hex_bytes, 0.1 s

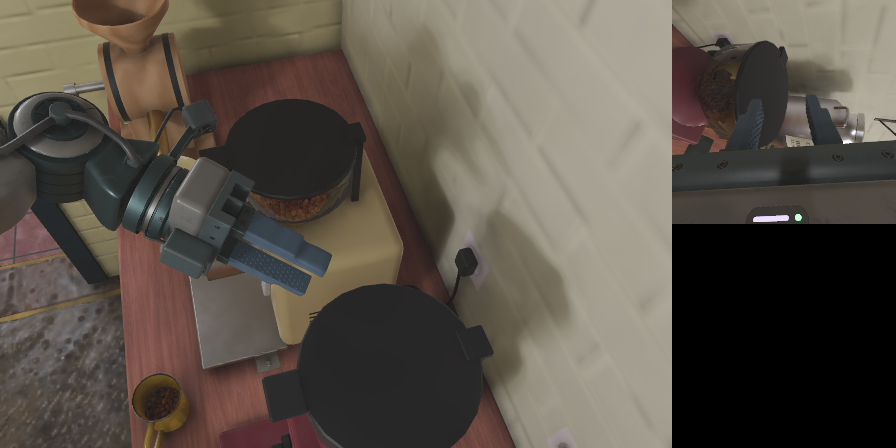R -19 419 231, 88 37 -29, 35 -93 -12, 42. Camera 933, 2 83 56, 100 -2 0

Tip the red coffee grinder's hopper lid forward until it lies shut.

7EE84A72A8008008004A8
